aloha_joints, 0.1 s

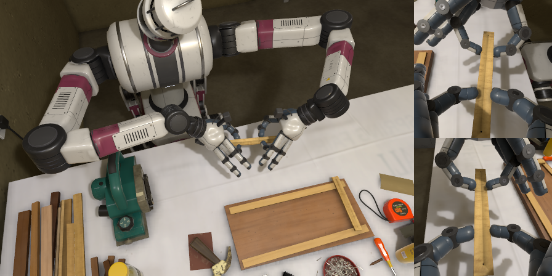R joints 135 21 86 120 65 38 -57, 556 165 110, 21 79 -58, 98 -18 11, 18, tips 0 -20 129, 23 102 129, 0 16 131, -23 102 129. L joints -24 108 -115 111 142 70 -161, 569 228 119, -9 -73 -68, -99 15 -3, 15, tips 0 19 129, 23 -85 142, 0 -14 131, -23 -86 141. Torso joints 23. Camera 973 -46 873, -52 13 -85, 27 96 -2
[-0.420, 1.877, -2.003, 1.931, 2.487, 1.218, -2.810, 0.12, 0.000, 0.019, 0.129, 0.023, -0.085, 0.142, 0.000, -0.014, 0.131, -0.023, -0.086, 0.141, 2.363, 0.364, 1.507, 2.098, 1.143, 0.658, -1.002, 0.14, 0.000, -0.020, 0.129, 0.023, 0.102, 0.129, 0.000, 0.016, 0.131, -0.023, 0.102, 0.129, 0.023]

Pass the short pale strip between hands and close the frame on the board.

[-0.420, 1.877, -2.003, 1.932, 2.487, 1.217, -2.810, 0.00, 0.000, 0.015, 0.127, 0.023, -0.085, 0.142, 0.000, -0.008, 0.128, -0.023, -0.086, 0.141, 2.363, 0.364, 1.507, 2.097, 1.143, 0.657, -1.002, 0.01, 0.000, -0.012, 0.124, 0.023, 0.096, 0.135, 0.000, 0.000, 0.122, -0.023, 0.096, 0.135, 0.023]
